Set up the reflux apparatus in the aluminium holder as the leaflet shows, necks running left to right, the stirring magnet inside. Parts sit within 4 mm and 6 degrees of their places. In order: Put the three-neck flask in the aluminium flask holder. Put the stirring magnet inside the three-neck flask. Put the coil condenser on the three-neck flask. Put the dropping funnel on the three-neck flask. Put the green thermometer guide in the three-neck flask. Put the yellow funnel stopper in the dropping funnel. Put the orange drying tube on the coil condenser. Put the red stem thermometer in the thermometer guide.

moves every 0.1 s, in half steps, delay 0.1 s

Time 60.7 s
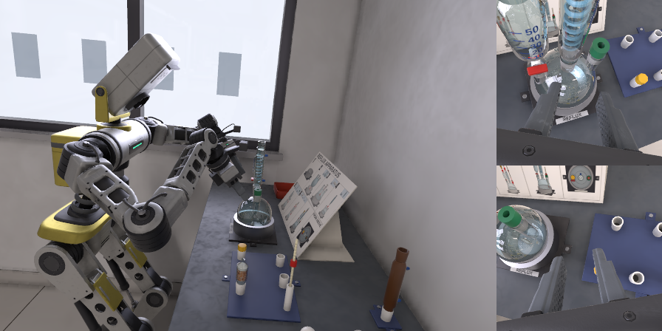C516 R509589474558578524538500407032e452581400 L505590519560575472457500410040e471575600

R486532401502502499500 L503558413502492503500
R488536404500502497500 L504558415501494502500
R490542406500502497500 L504556412
R492548409502502496500 L504556412
R494554415502502496500 L503554413
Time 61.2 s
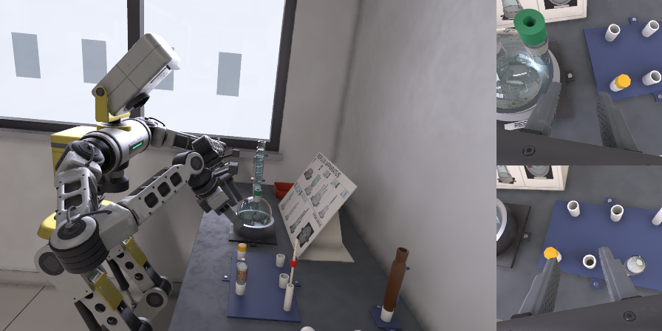C516 R505599448560576523536500407044e424578382 L505606496559577476463500407040e478583576

R498554427500502497500 L499548421
R499552441502502499500 L497542432
R502542459502502499500 L497532452
R502528476 L496522468
R502514489
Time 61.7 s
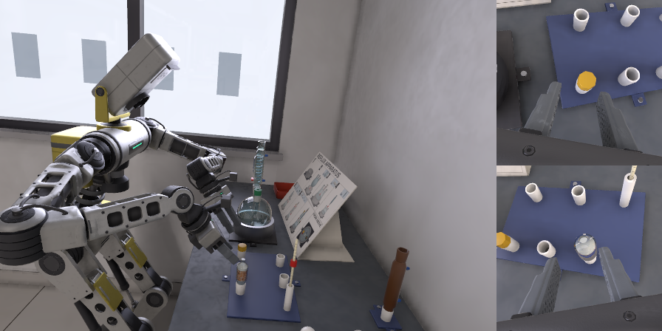C516 R505612432562575523535500406044e411572378 L505617478559577476463500407040e477587561

L499502496
hold
hold
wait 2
R500500503
hold
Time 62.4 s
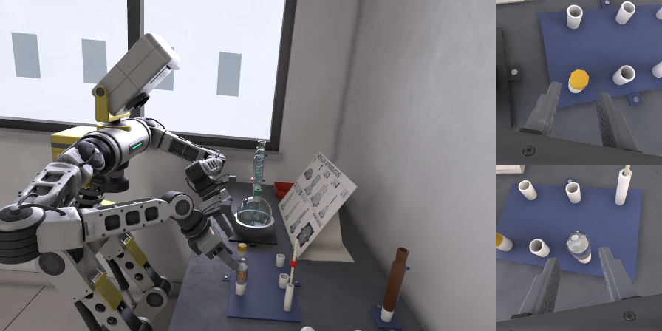C516 R505613431562575523535500406044e411572378 L505617477559577476462500407040e477587561

hold
hold
L512516496
L523530491
L526538488
L526536488
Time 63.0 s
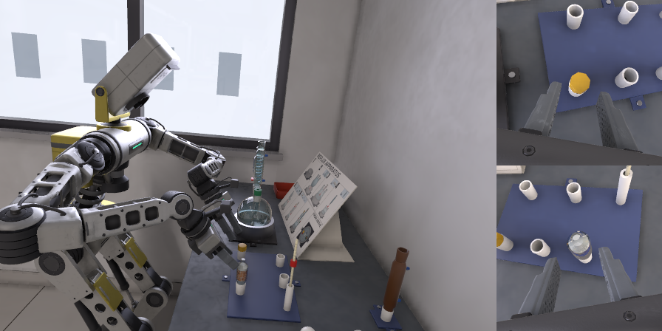C516 R505613432562575523535500406044e411572378 L508622476559577476463500407040e477589560

L526532491
L520524493
L509514496
hold
L500500500
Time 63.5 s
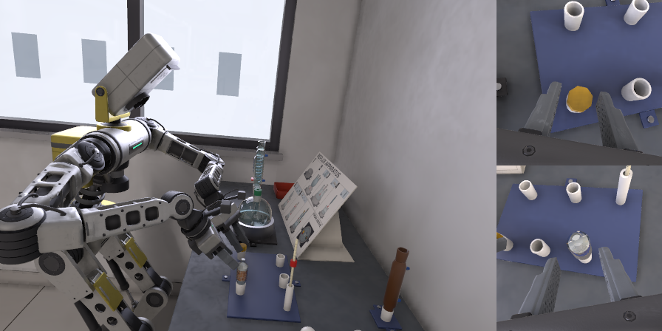C516 R505613432562575523535500406044e411572378 L513628474559577476462500407040e476591559

L500500500500500500460
hold
hold
hold
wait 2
L500478500
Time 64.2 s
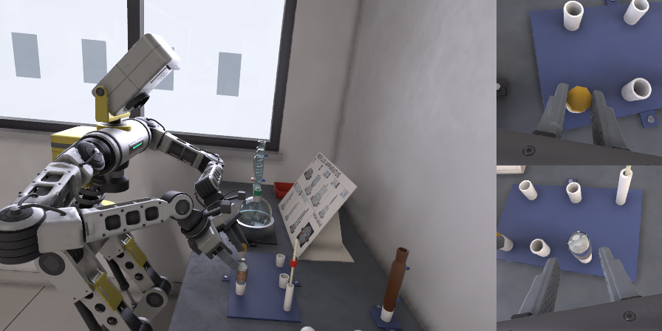C516 R505613432562575523535500406044e411572378 L513628474559577476462500407025e476591559

L500456500
L500440503
L499432508
L495424531e515458526
L490420550
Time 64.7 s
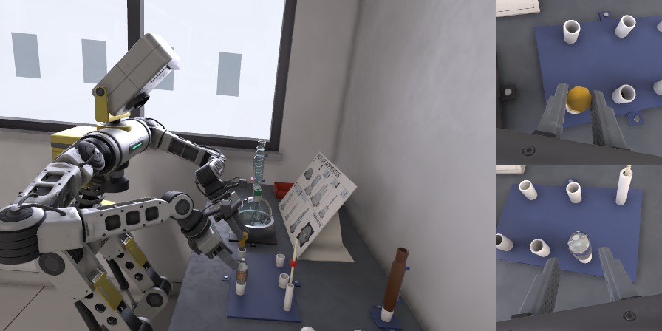C516 R505613432562575523535500406044e411572378 L512614475559577476462500407025e479583561

L486418565
L483420575500500500500
L483420578
L483420578
L483422578
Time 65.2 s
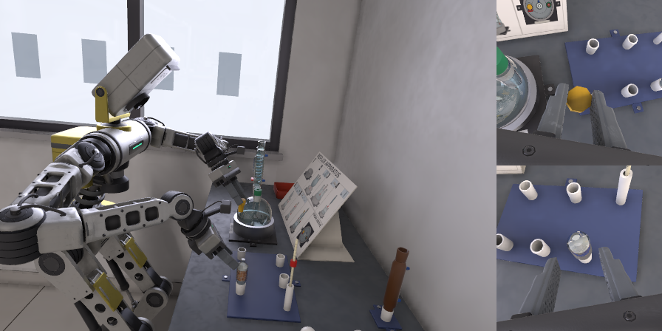C516 R505613432562575523535500406044e411572378 L508592494559577475462500407025e480573577

L486422578
L491420579e484440569
Re500498500 L496418578e476432568
L502414576e470430567
L511414572e469438555
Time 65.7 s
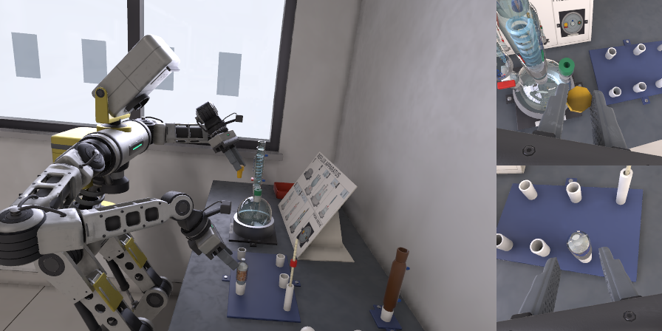C516 R505613432562575523535500406044e411572378 L505571514559577476462500407025e475558594

L524416567
L538418561
L553428551
L559444539
L553474525
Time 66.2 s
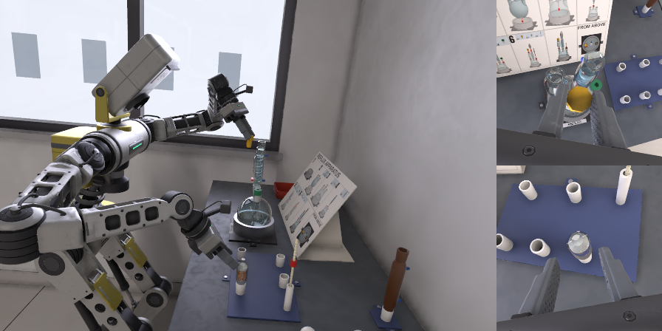C516 R505613432562575523535500406044e411572378 L515550530559577476462500407025e470550600

L542498513
L524520505
L508528501500498500500
L500520500
hold
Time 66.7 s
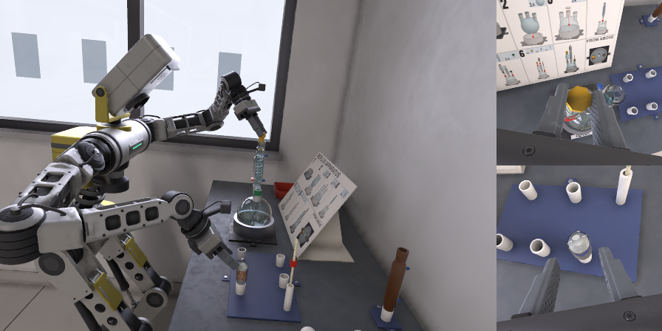C516 R505613432562575523535500406044e411572378 L522551533559577476463500407025e470552601

hold
hold
L500502500
L502506499
L502510499
L500510500
